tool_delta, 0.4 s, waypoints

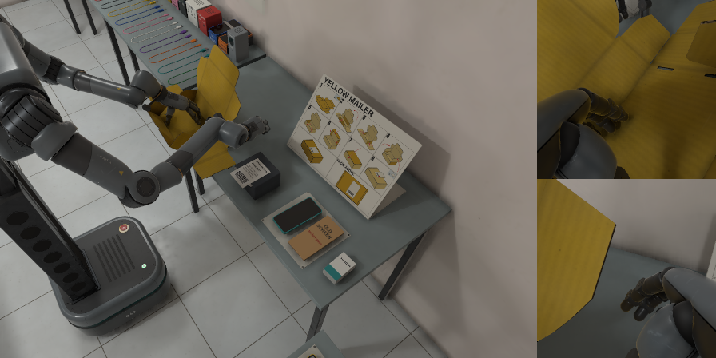R -58 1070 1054, -16 88 46, 80 -16 58, 70, tips 17 3 124, 27 90 125, 6 90 124, -16 90 121. L -320 1109 1143, 3 100 1, -99 3 -14, 96, tips 16 14 122, 29 -107 123, 6 -106 125, -18 -108 121. Base. Camera 1125, 1 79 61, 100 -1 0

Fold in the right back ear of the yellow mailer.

R500499505499502504501t500500500i500500500m500500500r500500500 L499503512496501500500t503501499i500500500m500495500r500500500 B500500500
